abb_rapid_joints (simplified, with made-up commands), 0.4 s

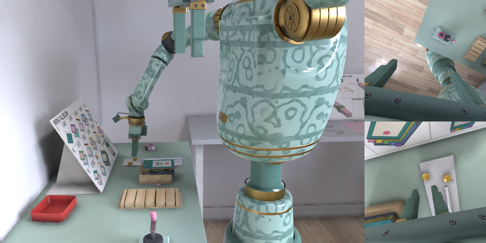R joints 71 63 -122 87 83 -41 -120, 362 -442 841, 9 -2 -100, -21 -98 0, 26. L joints -3 140 11 122 159 -80 53, 333 318 1292, 0 0 -100, 0 -100 0, 110. Torso joints 470. Base. Camera 495 935 1321, -23 -94 -25, -97 24 -1
T_ROB_R: MoveAbsJ [70.9,63.2,-122.3,87.2,82.7,-40.9,-120.0], v10, fine, tool0;
T_ROB_R: g_MoveTo 25.6;
T_ROB_L: MoveAbsJ [-2.8,140.1,10.7,122.2,158.7,-80.1,52.9], v10, fine, tool0;
T_ROB_L: g_MoveTo 110.0;
Set_torso [469.8];
Set_base [0.0,0.0,0.0];

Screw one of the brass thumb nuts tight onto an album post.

T_ROB_R: MoveAbsJ [69.1,59.0,-120.6,78.0,97.7,-44.1,-132.3], v100, fine, tool0;
T_ROB_L: MoveAbsJ [-2.9,140.1,10.8,122.2,158.6,-80.0,52.9], v10, fine, tool0;
Set_base [0.0,-0.1,0.0];
